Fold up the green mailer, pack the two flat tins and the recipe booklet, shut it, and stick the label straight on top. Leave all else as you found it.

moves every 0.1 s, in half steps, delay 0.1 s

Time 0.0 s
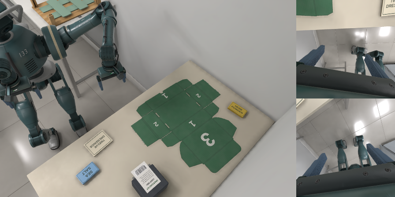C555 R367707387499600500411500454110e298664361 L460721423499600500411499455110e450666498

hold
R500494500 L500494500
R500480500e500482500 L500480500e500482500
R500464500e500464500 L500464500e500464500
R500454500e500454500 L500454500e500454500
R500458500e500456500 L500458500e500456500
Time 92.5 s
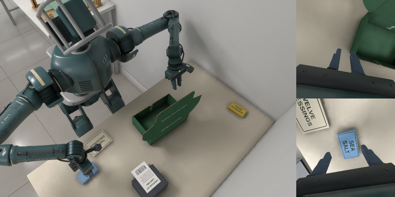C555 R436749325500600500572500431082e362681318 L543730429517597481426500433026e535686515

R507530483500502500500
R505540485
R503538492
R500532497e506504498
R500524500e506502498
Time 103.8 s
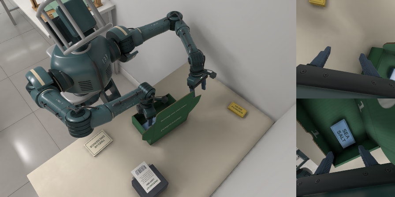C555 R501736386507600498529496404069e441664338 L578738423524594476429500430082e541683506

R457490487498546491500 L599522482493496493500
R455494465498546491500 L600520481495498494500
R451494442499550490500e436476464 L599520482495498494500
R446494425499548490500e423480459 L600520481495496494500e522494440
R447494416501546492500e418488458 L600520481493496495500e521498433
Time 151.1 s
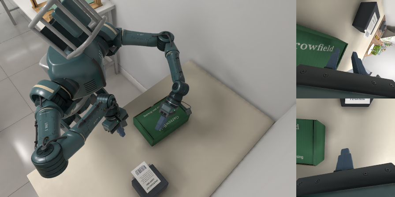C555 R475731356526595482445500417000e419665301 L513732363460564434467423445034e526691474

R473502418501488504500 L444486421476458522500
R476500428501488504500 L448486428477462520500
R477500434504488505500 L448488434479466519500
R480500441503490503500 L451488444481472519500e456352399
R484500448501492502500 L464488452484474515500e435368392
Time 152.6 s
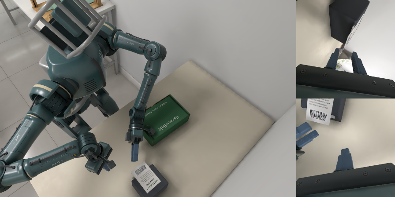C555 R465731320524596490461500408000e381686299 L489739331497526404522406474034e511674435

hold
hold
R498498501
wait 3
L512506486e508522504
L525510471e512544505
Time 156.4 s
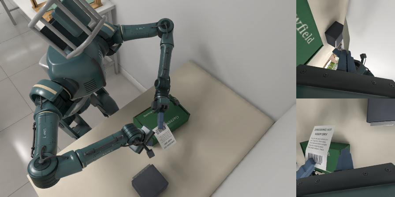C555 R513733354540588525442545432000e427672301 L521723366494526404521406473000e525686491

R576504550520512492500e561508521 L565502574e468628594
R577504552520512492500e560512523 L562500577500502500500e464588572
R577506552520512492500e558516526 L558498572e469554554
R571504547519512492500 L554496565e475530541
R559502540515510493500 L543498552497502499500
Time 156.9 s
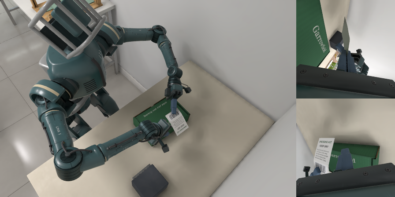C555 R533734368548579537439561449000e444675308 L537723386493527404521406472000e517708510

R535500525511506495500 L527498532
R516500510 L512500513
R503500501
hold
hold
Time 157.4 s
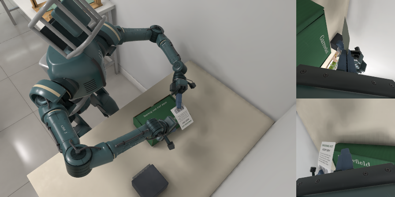C555 R538734371551576539439564454000e447677310 L541723390493526404520406473000e515710512

hold
hold
R499500498 L499498498
hold
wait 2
B496500500
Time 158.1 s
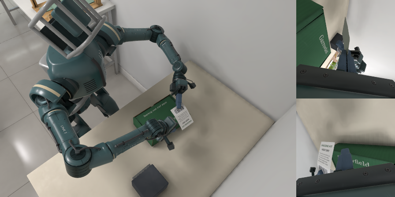C555 R538734371551576539439564454000e447677310 L541723390493526404520406473000e515709512

B483499500
B467498500
L494496502500500500500 B456497500
B453496501
B459497501
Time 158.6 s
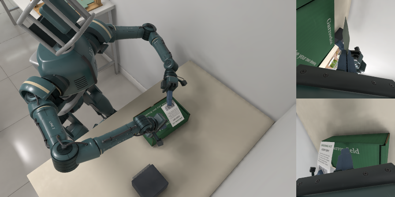C555 R521734377551577539439564453000e431677315 L525723396493526404521406473000e499709518

B473498500
hold
L504504499
hold
hold
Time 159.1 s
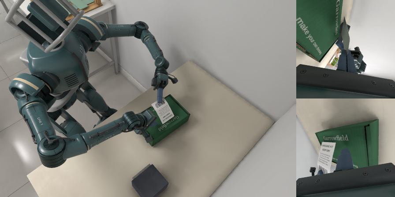C555 R515735378551577539439564454000e424677318 L518723398493526404521406473000e493709520

hold
hold
L501524497
L499544498500502500500
R502500499 L498546501
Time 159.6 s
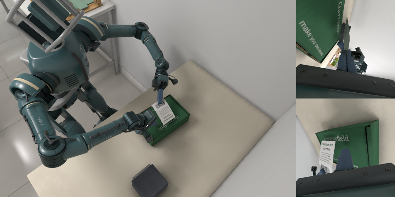C555 R515734379551577539439564454000e424677318 L518728398492526404521406473000e492712519

R506500500 L495536506
R520498504 L494530508
R538498509500502500500 L495528510
R547502517 L494524508
R548506527 L495522506
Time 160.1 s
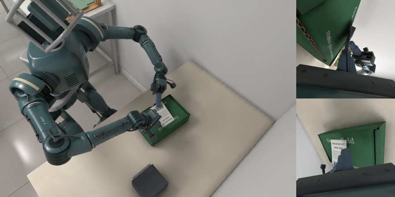C555 R522734381551577539439564454000e430678321 L517736399492526404521406473000e489717521

R545510530 L497520505
R537516526 L499518504
R527520519 L499514503
R516522512
R508524504
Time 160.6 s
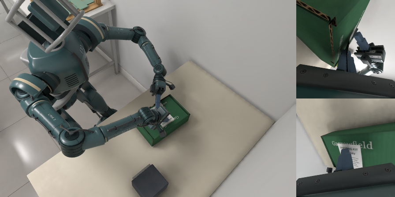C555 R531739387551577539438564454000e438682329 L516740400492526404521406473000e488719521

R503524501e506502506 L500500500500500500513
Re503504503 L497502499
hold
R502524499
hold
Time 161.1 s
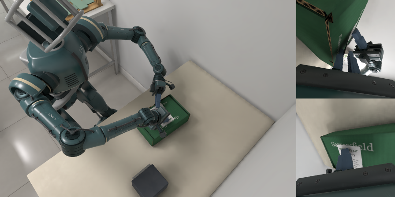C555 R531739387552576539440565455000e438682329 L516739400492525404520406474013e488719521

hold
L494502508
L488500516
L486498523
R501520502 L483494526500500500527
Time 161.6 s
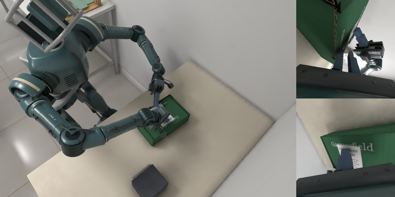C555 R531739387552576539440566455000e438682329 L514739403492526404520406473013e487718524

R499506504 L474486537
R496492508 L463478551e475466556
R486488521 L453472565
R475490535 L448464568
R476502530 L453472557
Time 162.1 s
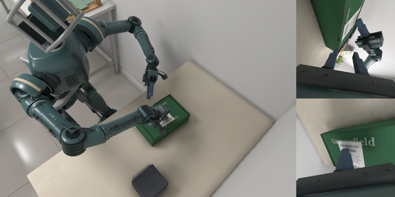C555 R528737391551577539439564454000e438679329 L503732418493526404520406473040e478710540

R483512520 L467480542
R491524511e504494505 L484488522
R495528506e506500506
R499524503498500501500e506506505 L500500500
R499520503
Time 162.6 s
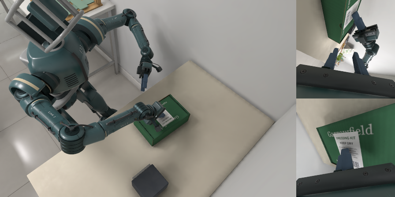C555 R526739394553576539440565454000e438678330 L498729423492526404520406473040e474706545

R497506503
R492492509
R484486522
R477488534
R477500532
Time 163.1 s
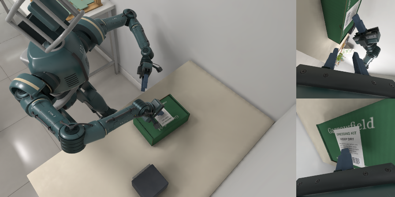C555 R522737398551577539439564454000e438675330 L499729423492526404520406473040e474706545

R484512522
R491522511500502500500
R494528506e506504506
R497522503e503502503
hold
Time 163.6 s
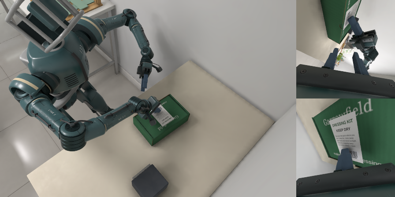C555 R520740402553576538440565454000e439674331 L498729423492526404520406473040e474706545

hold
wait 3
L504502501
L505502503
hold
L503500501
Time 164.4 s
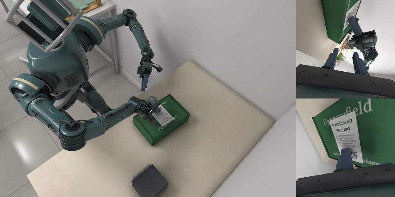C555 R520740402553576538440565454000e439674331 L499729424492526404520406473040e474706545

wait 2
R497504503
R494486502499498504540
R487470498499500503540
R476460489494500502540
R452460479489500505540
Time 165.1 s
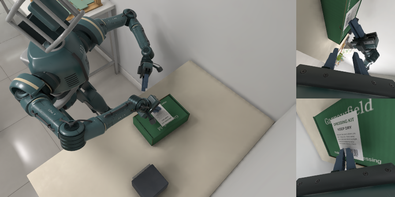C555 R518735401552577537439564453015e437671330 L499729424492526404520406473040e474706545

R434460470487502506500e457448478
R425458467485502507500
R423458467483502507500
R425460469483500507500
R428462470485500507500
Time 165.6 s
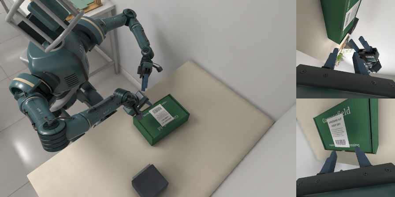C555 R500725393548584526435554446050e424658324 L499729424492526404520406473040e474706545

R440470475487500506500
R457478482490500503500
R478488490494500502500e480482498
hold
hold
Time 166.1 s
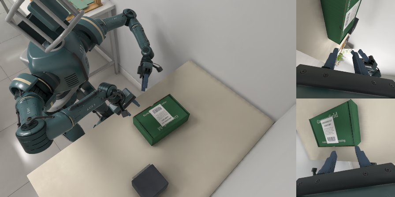C555 R488719388545587518434547442050e417653321 L499729424492526404520406473040e474706545

hold
R500500500
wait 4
R501500502
hold
hold
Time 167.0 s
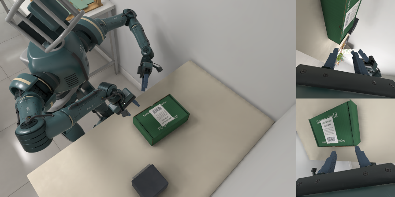C555 R488719389545587518434547442050e417653322 L499729424492526404520406473040e474706545

hold
hold
hold
hold
hold
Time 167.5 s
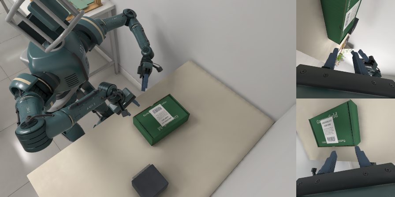C555 R489719389545587518434547442050e417653322 L499729424492526404520406473040e474706545

hold
hold
hold
hold
hold
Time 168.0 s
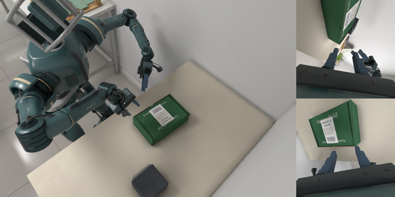C555 R488719389545587518434547442050e417653322 L499729424492526404520406473040e474706545

done
